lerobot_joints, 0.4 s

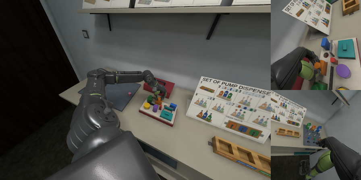R joints 120 72 -58 113 -82 115 -137, 333 -336 463, -1 0 -100, 100 0 -1, 96, tips 15 -12 123, 21 106 124, 4 106 125, -13 107 122, -28 104 102. L joints 47 77 -55 100 84 -47 -6, 480 383 92, 0 0 -100, -91 42 0, 16, tips 16 -30 124, 24 -62 125, 6 -60 125, -10 -43 56, -22 -42 51. Torso joints 461. Base. Head 58 40. Camera 67 71 590, 41 64 -65, 85 -53 0
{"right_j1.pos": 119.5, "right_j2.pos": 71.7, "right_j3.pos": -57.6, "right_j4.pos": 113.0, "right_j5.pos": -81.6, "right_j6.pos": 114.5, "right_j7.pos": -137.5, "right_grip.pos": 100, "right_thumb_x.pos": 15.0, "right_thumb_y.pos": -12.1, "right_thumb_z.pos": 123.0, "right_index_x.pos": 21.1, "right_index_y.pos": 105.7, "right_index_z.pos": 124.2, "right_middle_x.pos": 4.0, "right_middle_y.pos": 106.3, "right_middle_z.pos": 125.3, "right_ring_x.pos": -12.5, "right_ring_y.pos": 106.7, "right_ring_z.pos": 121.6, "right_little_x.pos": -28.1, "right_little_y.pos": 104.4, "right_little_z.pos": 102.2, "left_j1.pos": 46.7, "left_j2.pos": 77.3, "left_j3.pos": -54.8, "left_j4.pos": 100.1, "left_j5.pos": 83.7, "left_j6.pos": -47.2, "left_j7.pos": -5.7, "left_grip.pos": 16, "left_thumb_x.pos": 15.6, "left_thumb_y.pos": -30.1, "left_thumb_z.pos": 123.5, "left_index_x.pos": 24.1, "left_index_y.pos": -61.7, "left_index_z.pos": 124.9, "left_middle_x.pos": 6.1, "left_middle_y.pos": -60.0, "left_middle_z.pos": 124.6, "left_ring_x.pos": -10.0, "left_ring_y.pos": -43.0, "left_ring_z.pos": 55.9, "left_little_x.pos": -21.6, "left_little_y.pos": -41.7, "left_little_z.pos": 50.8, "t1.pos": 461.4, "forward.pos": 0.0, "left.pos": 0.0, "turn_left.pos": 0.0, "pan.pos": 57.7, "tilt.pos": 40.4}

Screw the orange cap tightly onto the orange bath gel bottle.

{"right_j1.pos": 119.5, "right_j2.pos": 71.7, "right_j3.pos": -57.6, "right_j4.pos": 113.2, "right_j5.pos": -81.6, "right_j6.pos": 114.5, "right_j7.pos": -137.4, "right_grip.pos": 100, "right_thumb_x.pos": 14.9, "right_thumb_y.pos": -12.0, "right_thumb_z.pos": 123.1, "right_index_x.pos": 21.1, "right_index_y.pos": 105.6, "right_index_z.pos": 124.3, "right_middle_x.pos": 3.9, "right_middle_y.pos": 106.3, "right_middle_z.pos": 125.3, "right_ring_x.pos": -12.6, "right_ring_y.pos": 106.7, "right_ring_z.pos": 121.6, "right_little_x.pos": -28.2, "right_little_y.pos": 104.3, "right_little_z.pos": 102.2, "left_j1.pos": 50.9, "left_j2.pos": 69.7, "left_j3.pos": -53.6, "left_j4.pos": 83.6, "left_j5.pos": 107.7, "left_j6.pos": -64.2, "left_j7.pos": -56.0, "left_grip.pos": 0, "left_thumb_x.pos": 16.0, "left_thumb_y.pos": -45.1, "left_thumb_z.pos": 118.7, "left_index_x.pos": 22.6, "left_index_y.pos": -53.8, "left_index_z.pos": 122.2, "left_middle_x.pos": 5.9, "left_middle_y.pos": -52.9, "left_middle_z.pos": 121.7, "left_ring_x.pos": -10.4, "left_ring_y.pos": -42.7, "left_ring_z.pos": 55.8, "left_little_x.pos": -21.0, "left_little_y.pos": -41.5, "left_little_z.pos": 51.0, "t1.pos": 462.1, "forward.pos": 0.0, "left.pos": -0.1, "turn_left.pos": 0.0, "pan.pos": 57.7, "tilt.pos": 40.4}
